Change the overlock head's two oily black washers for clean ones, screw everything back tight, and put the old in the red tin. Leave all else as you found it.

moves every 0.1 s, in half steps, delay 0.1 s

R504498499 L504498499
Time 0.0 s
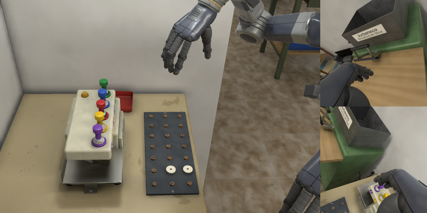C538 R523616445500600500424500435096t515488623i521606624m504606625r487607622l472604602e577618506 L569634351500600500576500565096t515512623i521394624m504394625r487393622l472396602e634636399

Rm500498500
Ri498500500m500481499r500489501l500498501
Ri496500500m500456485r500458494l502476507
Ri495500500m502444462r502436467l506446496
Ri496500500m502457456r503447447l507438468
Rm502480467r502475452l504460454
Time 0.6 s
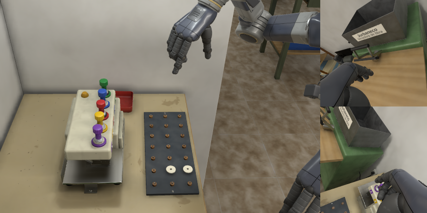C538 R523616445500600500424500435074t515488623i516605624m505549592r489544593l477552599e577618506 L569633351500600500576500565096t515512623i521394624m504394625r487393622l472396602e633636399

Rl502486464
Rm500498493r500500493
Rt500501500i500497501m500500495r500500497l501501493
R508502492t500509501i500486501 L507500496499500502500
R517506479499500502500t500512501i500484499 L514498490
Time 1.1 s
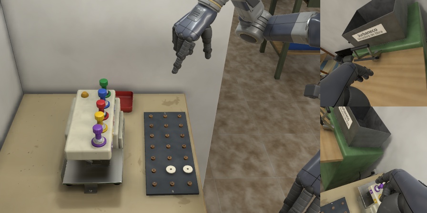C538 R523616444500600500424500435067t515490623i515601625m506543574r490540566l479539560e577618506 L569634350500600500576501565096t515512623i521394624m504394625r487393622l472396602e634637399

R526508464t500514500i500486496 L522498482497500505500
R531512453499500502500t500512494i500488485 L529498476494500508500
R537516443497500503500t500513487i501488484 L534498473494500508500
R541518436497500505500t501512484i501490488e490514486 L538498470494500508500
R546520430497500505500t501511487i500497495e485510483 L543498466492500508500
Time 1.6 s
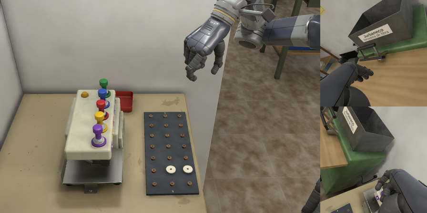C538 R531620432498600498424497435035t516510616i516578610m506544574r490540566l479539559e575622503 L575633345494600495576507564096t515512623i521394624m504394625r487393622l472396602e636641397

R549522425495500503500t500506493i500497499e478512472 L544496464490500511500
R551524419495500505500i500497500e473512468 L545496459490500511500
R553526416495500505500i500499500e467506459 L549498458490500511500
R556526413495500505500t501508499i501493498m500500499r500500499l500500499e460504450 L551498458490500511500
R556526413495498505500t500503500i500499500m501500500r500500501l500499500e456500441 L551498458490500511500
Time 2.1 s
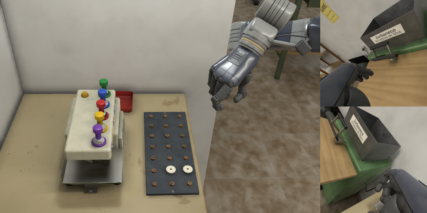C538 R545628407492600494424490436024t516519606i516573607m506544574r490540565l479539559e566624492 L588632332483597485574522563096t515512623i521394624m504394625r487393622l472396602e643650393

R556526413495498505500t500506499i501493498m500500499r500500499l500500499e455498429 L549498458491498513500
R556526413495500505500t501511497i502488496m500500497r500500497l501500497e452496419 L549498458491498513500
R555526416t501499500i500502500m500500501r500500501l501500500 L549496458490500511500
R551524419497500503500t500496501i499506502 L548498461490500511500
R548522424495500505500m500500502r500500502l500500502 L544498462492500510500
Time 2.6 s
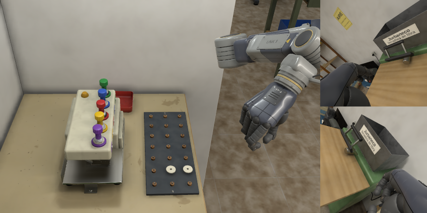C538 R559635383488599490425485436016t517525605i517569607m506543574r490540566l479539559e554623468 L601632320472593476571537561096t515512623i521394624m504394625r487393622l472396602e650657387

R546522430495500505500e482498414 L540498465492500508500
R542520438497500505500e488496421 L538498470492500508500
R537516445497500503500e496500427 L535498475494500508500
R532514455497500503500e500502442 L527498478495500505500
R524510463 L522500482497500505500
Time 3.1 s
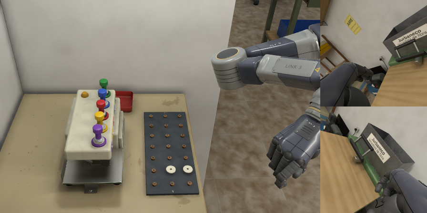C538 R569640367485598487425480436021t516522606i517572608m506543574r490540566l479539559e551623450 L609631312466589471568545558096t515512623i521394624m504394625r487393622l472396602e655660383

R517506477 L516500490
R508502492 L508498498499498502500
L502498501
hold
hold
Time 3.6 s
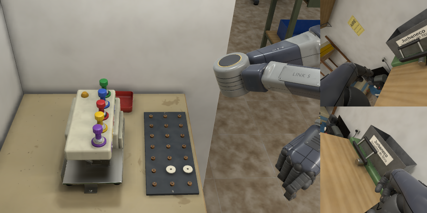C538 R572642363484598487426480436021t516522606i517572608m506543574r490540566l479539559e551623443 L612631310464588469567547558096t515512623i521394624m504394625r487393622l472396602e657662381

hold
hold
R504498501
hold
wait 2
R502498500e510522498
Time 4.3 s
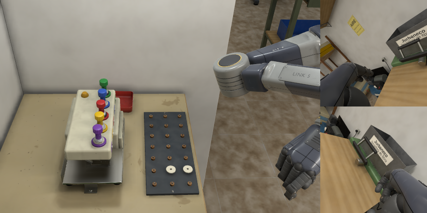C538 R572642363484598487426480436021t516522606i517572608m506543574r490540566l479539559e551623443 L611631310464588469567547558096t515512623i521394624m504394625r487393622l472396602e657661381

Re529558493
Re545578489 Le493496504
Re550578487 L502500501
Re556572484
Re558566483
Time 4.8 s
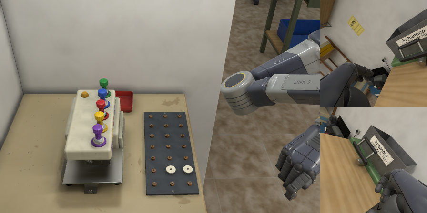C538 R572641363485598487426480436021t516522606i517572608m506543574r490540566l479539559e563642439 L611631310464588469567547558096t515512623i521394624m504394625r487393622l472396602e657661382

Re559558481
Re561552480
Re561546482
R502498501e561540480
Re559534481
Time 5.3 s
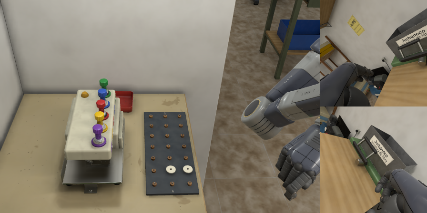C538 R572642363485598487426480436021t516522606i517572608m506543574r490540566l479539559e577653435 L611631310464588469567547558096t515512623i521394624m504394625r487393622l472396602e657661382

Re557530481
Re555526482
Re553520482
Re551518483
Re546514486
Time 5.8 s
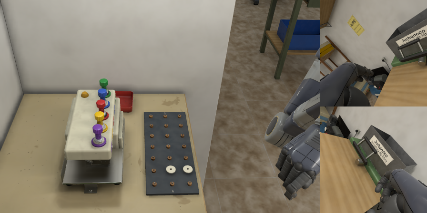C538 R572641363485598487426480436021t516522606i517572608m506543574r490540566l479539559e593661429 L611631310464588469567547558096t515512623i521394624m504394625r487393622l472396602e657661382

hold
hold
hold
B500499498
B500492489
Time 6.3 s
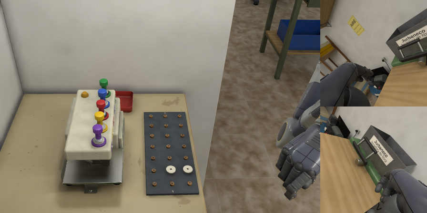C538 R572642363484598487426480436021t516522606i517572608m506543574r490540566l479539559e598662427 L611631310464588469567547558096t515512623i521394624m504394625r487393622l472396602e657661382

B499480473
R498500507498500501500 B498468457
R492500515 B497458445
B497452438
B496450434
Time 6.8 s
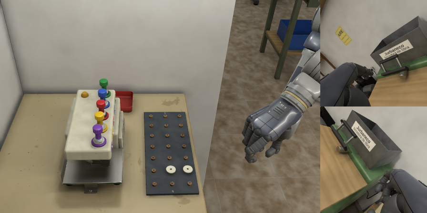C538 R552642397482598490416479450021t516522606i517572608m506543574r490540566l479539559e590663456 L582631338459588476576547545096t515512623i521394624m504394625r487393622l472396602e640661401

B496452435
L509500495500500500500 B496457441
B497464451
B498474464
L504500492 B500485480
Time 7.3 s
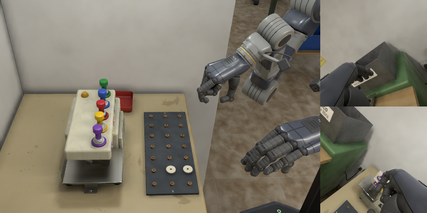C538 R538642439480598493408479468021t516522606i517572608m506543574r490540566l479539559e587663486 L556631375456588484583547529096t515512623i521394624m504394625r487393622l472396602e625661422

B503494492
B511491490
B522481478
L492500509 B532471467
B538466461
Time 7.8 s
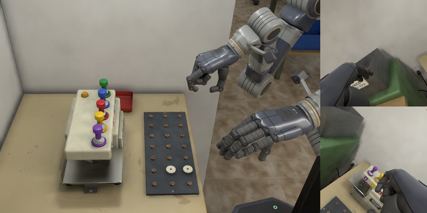C538 R527641452479598496405478476021t516522606i517572608m506543574r490540566l479539559e578663500 L540631387454588489585548523096t515512623i521394624m504394625r487393622l472396602e610661433

B538465461
B533470466
B524478475
B512489487
hold
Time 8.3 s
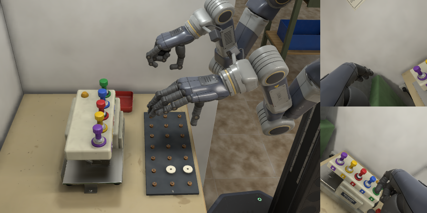C538 R506642478480598497403479486021t516522606i517572608m506543574r490540566l479539559e565663516 L511632412454588493588547512096t515512623i521394624m504394625r487393622l472396602e590661446

hold
hold
hold
hold
hold
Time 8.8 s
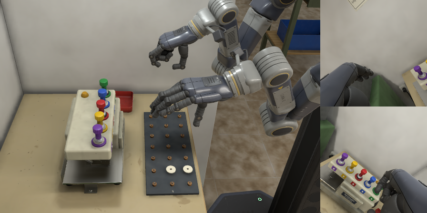C538 R508641476479598497403479486021t516522606i517572608m506543574r490540566l479539559e565663517 L513631410453588493587547513096t515512623i521394624m504394625r487393622l472396602e589661447

hold
hold
hold
hold
E510500
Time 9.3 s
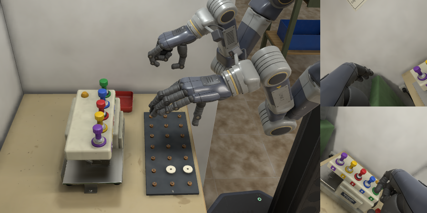C538 R507641477479598497403479486021t516522606i517572608m506543574r490540566l479539559e564663517 L512631411453588493587547513096t515512623i521394624m504394625r487393622l472396602e589661447

E534501
E567502
E597503
E616503
E617503
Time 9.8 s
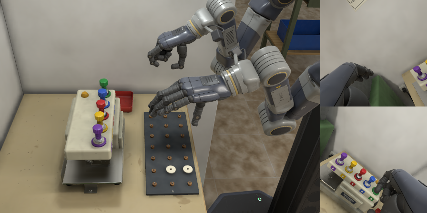C538 R507642477479598497403479486021t516522606i517572608m506543574r490540566l479539559e564663517 L512631411453588493587547513096t515512623i521394624m504394625r487393622l472396602e589661447

E600502
E569502
hold
hold
hold
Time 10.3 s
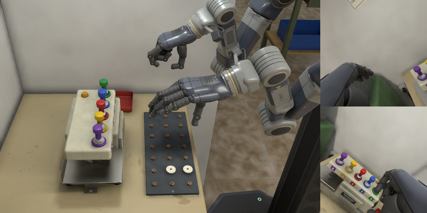C538 R507642477479598497403479486021t516522606i517572608m506543574r490540566l479539559e564663517 L512631411453588493587547513096t515512623i521394624m504394625r487393622l472396602e589661447

hold
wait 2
R500500500
R494502498500504500500
R484506497500508498500
R471510492498514498500
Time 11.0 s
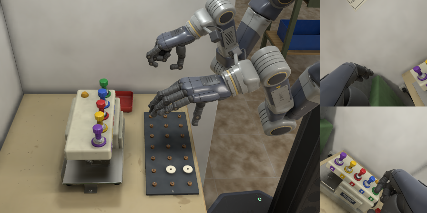C538 R505642476480598498403480489021t516522606i517572608m506543574r490540566l479539559e564662516 L512631411453588493587547513096t515512623i521394624m504394625r487393622l472396602e589661447

R459514489498520496500
R451518487498526494500
R447520488498532494500
R449520488498534494500
R451518489498534494500
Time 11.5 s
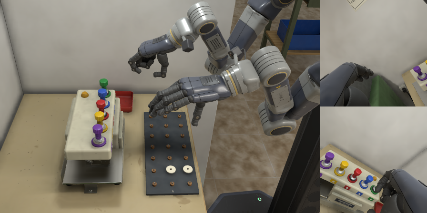C538 R493647473485599500402485512021t516522606i517572608m506543574r490540566l479539559e559659513 L512631411453588493587547513096t515512623i521394624m504394625r487393622l472396602e589661447

R453516489498534494500
R455516489498534494500
R455518489498534494500
R453518489498534494500
R453516489498532494500
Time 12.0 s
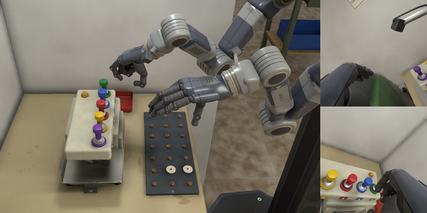C538 R478653470492600502412492547021t516522606i517572608m506543574r490540566l479539559e549650503 L512631411453588493587547513096t515512623i521394624m504394625r487393622l472396602e589661447

R453516489498532496500
R449518490496534496500
R447520488496534494500
R449520488498528494500
R457518491498522496500
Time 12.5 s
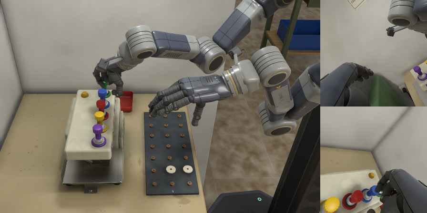C538 R465658467498600501429498571021t516522606i517572608m506543574r490540566l479539559e542639495 L512631411453588493587547513096t515512623i521394624m504394625r487393622l472396602e589661447

R472516494498516498500
R486514499500510500500
R496508500500504500500
hold
R502498502
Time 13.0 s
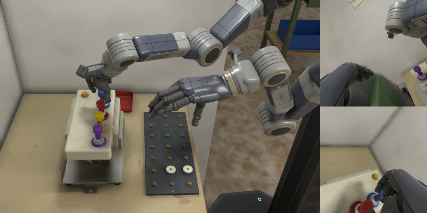C538 R459662465500600500437500578021t516522606i517572608m506543574r490540566l479539559e537630490 L512631411453588493587547513096t515512623i521394624m504394625r487393622l472396602e589661447

hold
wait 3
R504498504
hold
hold
hold
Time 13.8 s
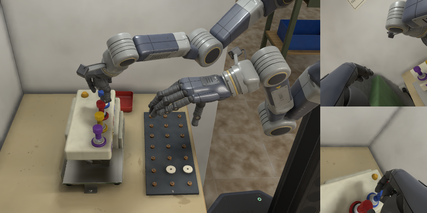C538 R459662466500600500437500578021t516522606i517572608m506543574r490540566l479539559e537630491 L512631411453588493587547513096t515512623i521394624m504394625r487393622l472396602e589661447

R508500499
R512500499
R510508499
R506518500
R504524500
R502526500
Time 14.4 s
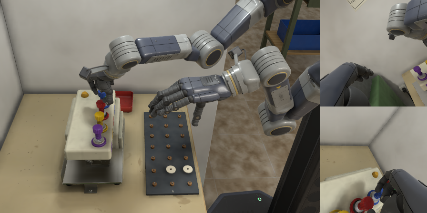C538 R460665465500600500437500578021t516522606i517572608m506543574r490540566l479539559e539633491 L512631411453588493587547513096t515512623i521394624m504394625r487393622l472396602e589661447

R502522502
R502514502
hold
R502500500
R502500500t501504500i501496500
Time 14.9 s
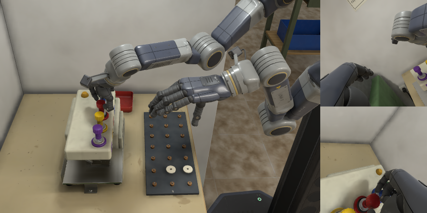C538 R460669465500600500437500578021t516522606i517572608m506543574r490540566l479539559e539634491 L512631411453588493587547513096t515512623i521394624m504394625r487393622l472396602e589661447

Rt501511500i501489500
Rt500503499i500497499
Rt501500500i500498500
Rt500497499i500498499
Rt500504499i501492498m500500498r500501498l500500498
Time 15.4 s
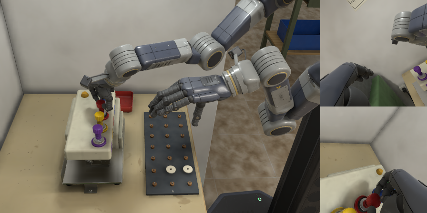C538 R460669465500600500437500578014t517526606i517567607m506543574r490540566l479539559e539634491 L512631411453588493587547513096t515512623i521394624m504394625r487393622l472396602e589661447

Rt500509497i502488495m500500497r500500497l501500497
R504498502t501511497i502488495m500500497r500500497
Rt501511496i502488495m500500497r500500497l501501497
Rt501511496i502487495m500500497r500500497
Rm500500497l500500498
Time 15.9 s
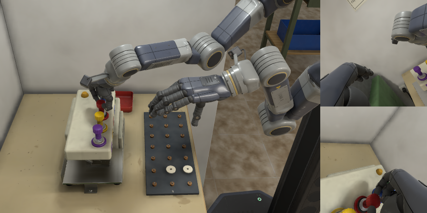C538 R460669465500600500437500578011t517527606i518564608m506543570r490540562l479540556e539634491 L512631411453588493587547513096t515512623i521394624m504394625r487393622l472396602e589661447

Rt501511495m500500497r500500497l500500498
Ri502486493m500500497l500500498
R504500502500498500500
R504500502500494500500m500500497r500501498l500501498
R504500502500486500500
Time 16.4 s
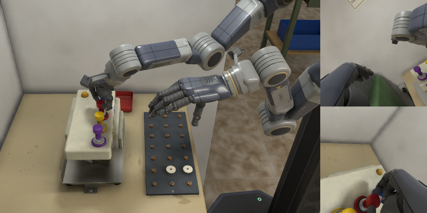C538 R460669465500600500436500577011t517528607i517564608m506543566r490540559l479540553e540634492 L512631411453588493587547513096t515512623i521394624m504394625r487393622l472396602e589661447

R502500502500472500500
R502500502500456500500m500501499r500501499l500501499
R502500502500442500500
R502502502500428500500
R502502502500412500500m500501499r499501499
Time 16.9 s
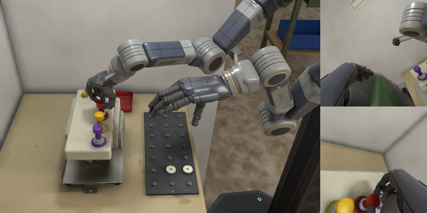C538 R460669465500600500415500553011t518528607i517564608m506544563r490541557l478542551e542642498 L512631411453588493587547513096t515512623i521394624m504394625r487393622l472396602e589661447

R502502502500398500500e513534563
R502502500500390500500
R502502500500390500500
R502502500498390500500
R502502502498396500500t500508496i502489495
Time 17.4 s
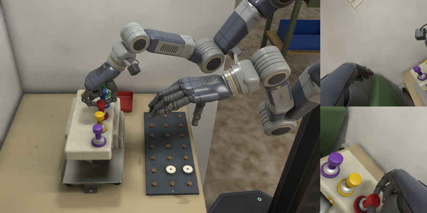C538 R460669465500600501413501452012t517528607i517564608m506545562r490542556l478542551e543648514 L512631411453588493587547513096t515512623i521394624m504394625r487393622l472396602e589661447

R502500502498426502500t500503499i501496499
R502500502500458500500t500499500i500501500
R504500502500482500500t500498500i500502500
Rt499496500i499503500
R502500502500510500500t499495500i499504500
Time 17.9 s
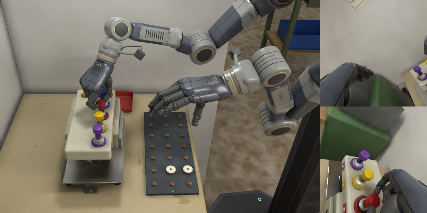C538 R460669465500600500446500416014t518527607i517566608m506545562r490542556l478542551e539644516 L512631411453588493587547513096t515512623i521394624m504394625r487393622l472396602e589661447

R502500502500528500500t500497500
R502500500500562500500t500499500
R502498500500594500500i500501499m500499504r500500503l501498502
R504496500500606500500t500501500m500498507r500499504l501497503
R504496498500608502500m500499508r501497505l501498505
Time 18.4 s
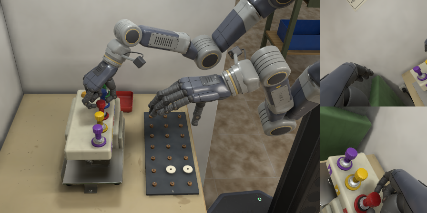C538 R460670466501600500414501448019t517523607i517570608m506545563r490542557l478541551e544649514 L512631411453588493587547513096t515512623i521394624m504394625r487393622l472396602e589661447

R504498498502610502500m500499507r500499506
R502498500502610500500t500504500i500496500m500500506r500499506l500500506
R502498500500610500500t500505500i500495500
R502496500502604502500
R504494500502574502500t500500499i500499500
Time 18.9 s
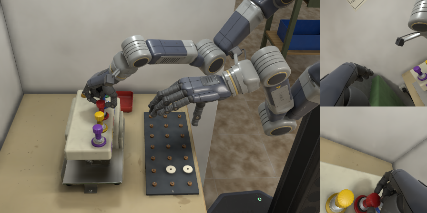C538 R460670465500600499418501557013t517526607i517567608m506543574r490540566l478539559e541639495 L512631411453588493587547513096t515512623i521394624m504394625r487393622l472396602e589661447

R504496500502540500500t501501499i501498499m500500499r500500499l501500499
R502498502500518498500t501506497i501494497m500500497r500500497l501500497
R502496502500506500500t501511496i502489495
Rm500500497r500500497l501500497
Rt502512496i502489496m500500497r500500497l501500497
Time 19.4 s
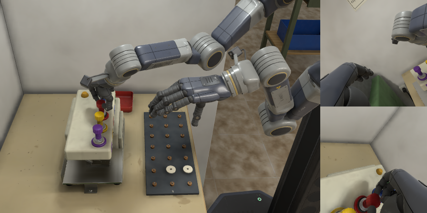C538 R460669465500600500437500578011t517528606i518564607m506543572r490540564l479539557e539634491 L512631411453588493587547513096t515512623i521394624m504394625r487393622l472396602e589661447

Rm500500497
Rm500500497r500500497l500500498
Rt501510495i501490495m500500497r500501497l500500498
Rt501508496i501492496m500500497l500500498
Rt500506497i501493497m500500497r500501498l500501498
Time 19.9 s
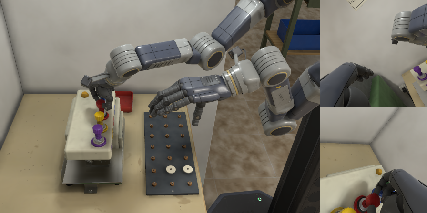C538 R460669465500600500437500578010t517528607i518564608m506543567r490540559l479539554e539634491 L512631411453588493587547513096t515512623i521394624m504394625r487393622l472396602e589661447

Rt500505498i501495498m500500497r500501498
Rt500504498m500501498l500501499
Rt500503498i501496498r500501499l500501499
R500498502500494500500i500497499r499502500
R500498502500482500500t500502499m500500501l500501500
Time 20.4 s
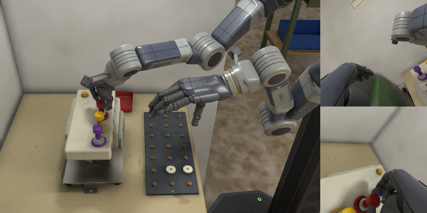C538 R460669465500600500437500578011t517528607i518564608m506544564r490541557l478540552e539634491 L512631411453588493587547513096t515512623i521394624m504394625r487393622l472396602e589661447

R500498502500456500500r500501501l500500501
R500498502500420500500r500500501
R500498502498398500500m500500501
R500500502498392500500e517546569
R500500500500392500500
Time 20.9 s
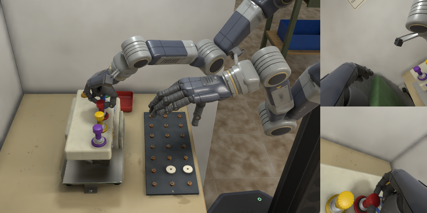C538 R460669465500600500405500532011t518528607i517565608m506544565r490542558l478541552e544645502 L512631411453588493587547513096t515512623i521394624m504394625r487393622l472396602e589661447

R500500500500392500500
R500500500500390500500
R502498500500390500500t499503498i501496498
R502498500498410500500t499502499i500498499
R502498500498442498500t500499500i500499500
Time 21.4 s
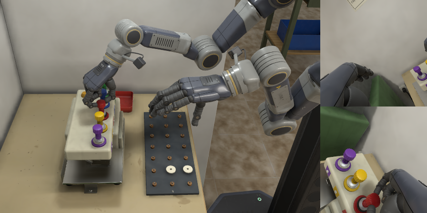C538 R460669465499600501425500434011t518528607i517565608m506544565r490542558l478541552e542647515 L512631411453588493587547513096t515512623i521394624m504394625r487393622l472396602e589661447

Rt500498500i500502500
R502498500500508500500t500497500i500503500
R504500502500542500500t499496501i499504500
R504500502500580498500t499497500
R504500500500602500500m500499504r500498503l501499502
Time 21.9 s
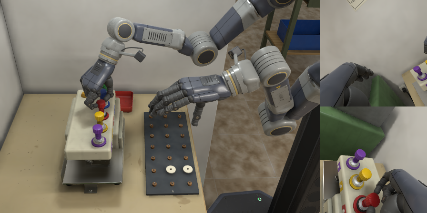C538 R459669465500600500432500426016t518525607i517568608m506544565r490542558l478541552e541646516 L512631411453588493587547513096t515512623i521394624m504394625r487393622l472396602e589661447

R504498500500608500500m500500506r500498504l501498503
R504498500500608500500i500501499m500500506r500499503l501498503
R504498498502610500500m500500505r500500502l500499505
R504500500502610500500t501505500i501495500m500500504r500500505
R502498500502610502500t500505500
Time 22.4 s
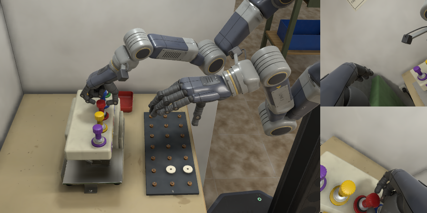C538 R460669465501600499402501518018t517523607i517570608m506544572r490541562l479539556e545647505 L512631411453588493587547513096t515512623i521394624m504394625r487393622l472396602e589661447

R504496500502590500500
R504496500502556500500t500500499i500500499r500500501
Rt500501498i500498498m500500498r500500499l501500499
R504498502500494500500t501504498i501496497m500500497r500500497l501501497
R502498502500458500500i501495498
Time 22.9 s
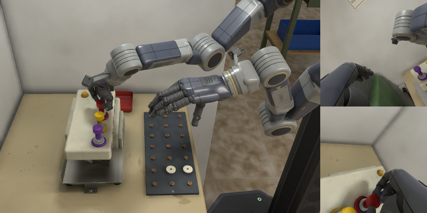C538 R460669465500600500435500576013t517526606i518566607m506544574r490540566l478539559e540635492 L512631410453588493587547513096t515512623i521394624m504394625r487393622l472396602e589661447

R500498502500420500500t501506499i501494499m500500497r500500497
R500500502500398500500i501494498m500500497r500500497l501500498
R500500502500392500500t500506498m500500497l500500498e517546569
R502500502500392500500i501494498m500500497r500500497l500500498
R502500502500392500500m500500497r500500497l500500498
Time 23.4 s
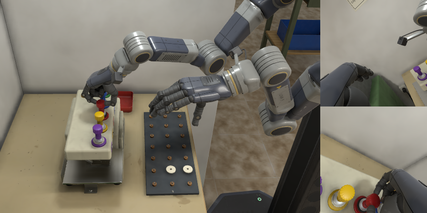C538 R460669465500600500400500501011t518528606i518565608m506544569r490540561l479540555e545649509 L512631411453588493587547513096t515512623i521394624m504394625r487393622l472396602e589661447

R500502500500390500500m500500497l500501498
R500502500500390500500m500500497r500501497l500501498
R500500500498410500500t499503499i500497499m500500499r500500499l500500499
R502500502498444498500t501500500i500499500m500500502r500500501l500499501
R502500502t500498500i500502500
